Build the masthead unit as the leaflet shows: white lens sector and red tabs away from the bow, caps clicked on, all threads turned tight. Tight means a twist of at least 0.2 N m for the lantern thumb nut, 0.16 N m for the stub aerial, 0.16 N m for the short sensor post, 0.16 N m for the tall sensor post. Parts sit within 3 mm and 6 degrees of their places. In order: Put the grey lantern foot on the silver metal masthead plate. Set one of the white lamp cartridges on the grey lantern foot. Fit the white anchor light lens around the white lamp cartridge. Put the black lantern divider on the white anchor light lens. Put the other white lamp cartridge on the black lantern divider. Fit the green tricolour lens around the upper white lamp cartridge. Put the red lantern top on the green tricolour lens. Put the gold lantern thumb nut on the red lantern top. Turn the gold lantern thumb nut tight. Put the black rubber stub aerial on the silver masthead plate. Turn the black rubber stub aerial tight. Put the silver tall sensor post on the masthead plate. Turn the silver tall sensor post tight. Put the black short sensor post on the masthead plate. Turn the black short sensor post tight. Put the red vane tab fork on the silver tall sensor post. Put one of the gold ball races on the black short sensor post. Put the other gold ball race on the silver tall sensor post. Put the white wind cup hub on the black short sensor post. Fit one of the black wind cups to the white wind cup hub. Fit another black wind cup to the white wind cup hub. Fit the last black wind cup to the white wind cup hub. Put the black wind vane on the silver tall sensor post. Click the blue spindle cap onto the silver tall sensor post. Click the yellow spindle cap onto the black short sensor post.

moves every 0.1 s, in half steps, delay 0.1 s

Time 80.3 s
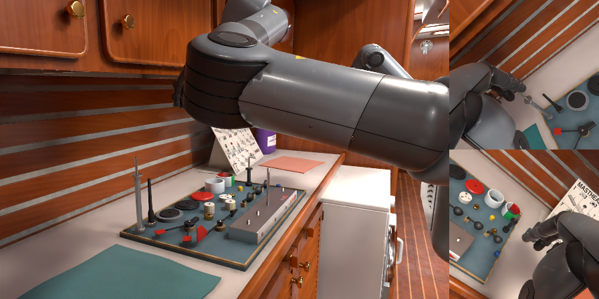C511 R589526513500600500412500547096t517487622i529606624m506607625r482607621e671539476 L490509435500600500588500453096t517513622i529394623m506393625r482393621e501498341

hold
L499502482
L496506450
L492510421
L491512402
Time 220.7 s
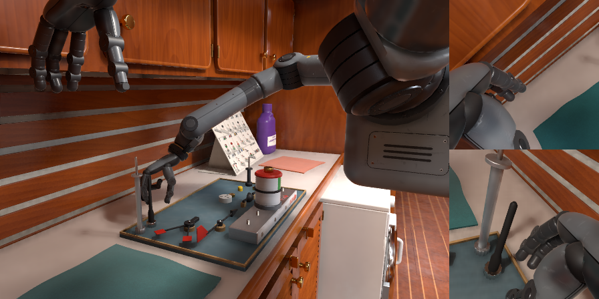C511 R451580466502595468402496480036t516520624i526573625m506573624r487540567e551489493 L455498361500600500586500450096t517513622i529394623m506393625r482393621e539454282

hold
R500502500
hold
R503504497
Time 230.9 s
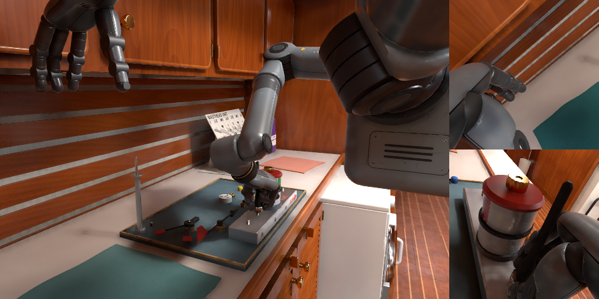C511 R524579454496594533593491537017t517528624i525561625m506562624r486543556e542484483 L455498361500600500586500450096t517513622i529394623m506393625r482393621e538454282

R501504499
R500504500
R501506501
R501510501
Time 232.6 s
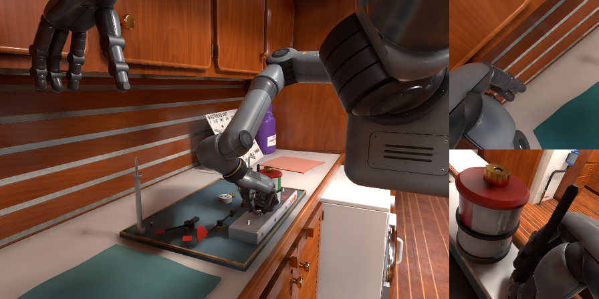C511 R524580454507595531600494496017t516527623i525560624m506562624r486543556e545487487 L455498361500600500586500450096t517513622i529394623m506393625r482393621e538454282

R497500506499618501500
R497500509499620501500t502513497i500493498m500494498e571502556
R499500510499620501500t501504499i500498499m500498499e578492554
R499500510500612503500t500499500i500501500m500500499e587488551
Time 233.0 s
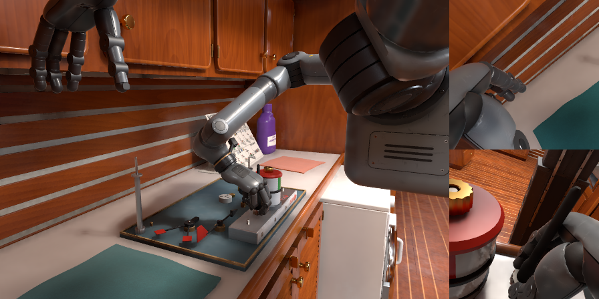C511 R524580454527595517565495424017t516528623i525560625m506563624r486543556e556488497 L455498361500600500586500450096t517513622i529394623m506393625r482393621e538454282

R500500508499570501500t501498500i500501500m500500499
R500500506500526500500t500497500i500501500m500500499
R497500503500506500500t500496500i500502500m500500499
Ri500503500m500501499
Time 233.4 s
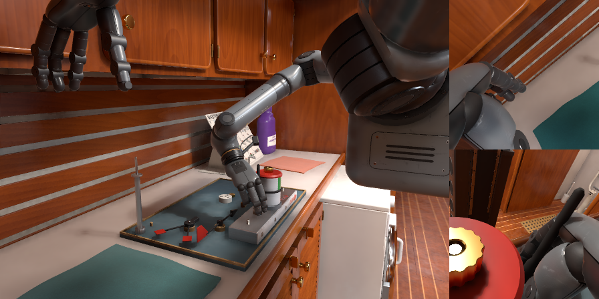C511 R524580454532595501517495402022t516526623i525563625m506567625r486543556e568487503 L456498361499600500586501450096t517513622i529394623m506393625r482393621e538454282

R500500500499492501500t500499500i500503499
R498502496500456503500i500503500
R495502490501418501500i500501500m500499500e429508461
R494502489501398499500i500501500r500500501e415508448
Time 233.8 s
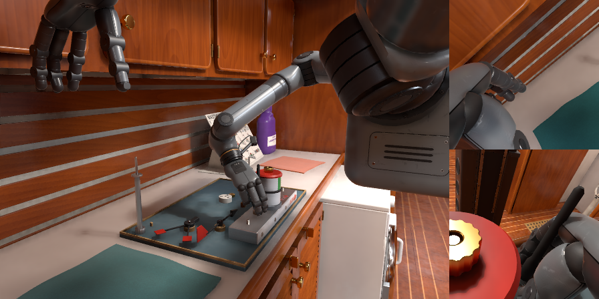C511 R524580454530595504529495405027t516524623i525566624m506569624r486543556e565488502 L456498361499600500586500450096t517513622i529394623m506393625r482393621e538454282

R498500490501390499500t501500500i500502500m500500501r500499505e425500446
R504500493503390500500t501501500m500501500r500498507e439500451
R507498496503390500500r500498506e453490456
R508498500501390501500r500499504e462484462
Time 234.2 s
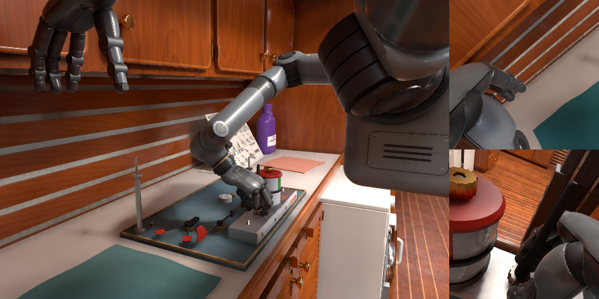C511 R523581453518595525588495453028t516524623i525568625m506568625r487542560e550488492 L455498360500600500586500450096t517513622i529394623m506393625r482393621e538453282

R508500500501390499500t500502500i500498500m500497500r500499504
R507500498501390499500t500504500m500498500
R506500497503406500500t502517496i499492498m500493498r500501500e485478481
R501498499501486501500t500501500i500499500m500499500r500500501
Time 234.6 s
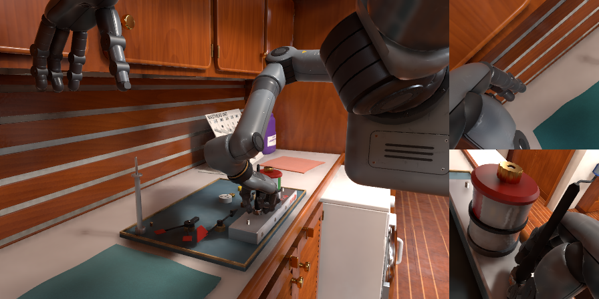C511 R524581453495595530595495531024t517526623i525567625m506567624r487540566e543485485 L455498361500600500586500450096t517513622i529394623m506393625r482393621e538454282

R499500499500570500500t501510498i500495499m500495499r500500499
R496500502497612500500t501518494i499491497m500491496r500500497e521520525
R494502503497618500500t502519494m500492497r500500497
R494500503499622501500t502516495i499491498r500500497
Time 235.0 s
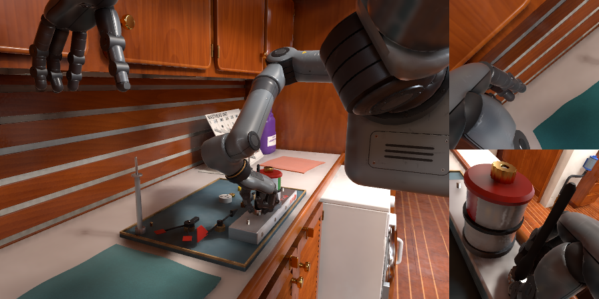C511 R523580453503595531600496504018t516530623i525565624m506564624r487540565e544487487 L455498361500600500586500450096t517513622i529394623m506393625r482393621e538454282

R496500504499620501500t502513496i499492498m500494498r500500497e550508546
R499502504499622501500t502512497i499493499m500495499
R499502504497620500500t502508498i500495499m500497499e578496554
R500500506497620500500t501503500i500499500m500499500r500500501
